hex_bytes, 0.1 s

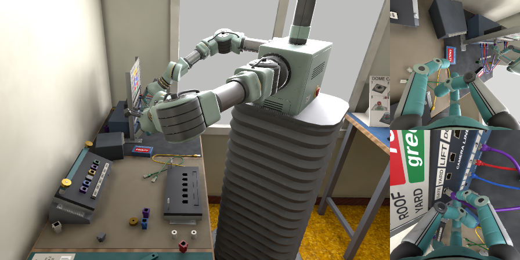R -228 537 1184, -66 75 -2, 73 63 -25, 18, tips 0 28 100, 10 5 147, -7 9 147. L -176 515 921, -41 71 58, -40 -71 58, 31, tips 0 -29 102, 18 -10 146, -18 -11 147. Base. Camera 697, 2 48 88, 100 -5 0

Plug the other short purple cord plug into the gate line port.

7FD7F4808800800800E3B800800800800800800800800800800800800800800800C83800800800800800800800800800800800800
